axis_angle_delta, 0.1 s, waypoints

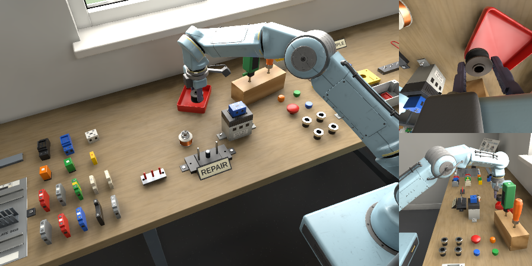R 618 361 76, -1 0 -100, 100 6 -1, 43. Base. Camera -157 584 727, 68 -19 -71, -32 -95 -6

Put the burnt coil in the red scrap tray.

position: 3.0 -0.6 -0.8; rotation: -0.37 -0.92 -0.08 0.7; gripper: 3.4
base: 0.0 0.1 0.0
